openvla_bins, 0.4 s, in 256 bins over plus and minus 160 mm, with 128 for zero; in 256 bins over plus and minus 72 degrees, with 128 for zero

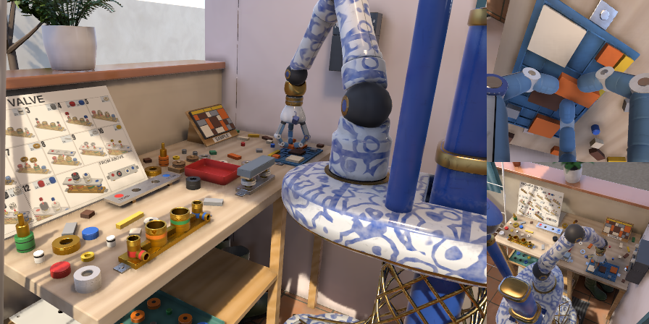R 168 -55 1307, -3 94 33, -84 -20 50, 24, tips 0 -19 131, 18 9 132, -18 9 132. Base. Camera 1193, 3 -95 -32

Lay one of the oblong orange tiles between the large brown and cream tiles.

139 138 129 128 129 128 16 128 128 128 127 128 127 128 128 128 128 128 128
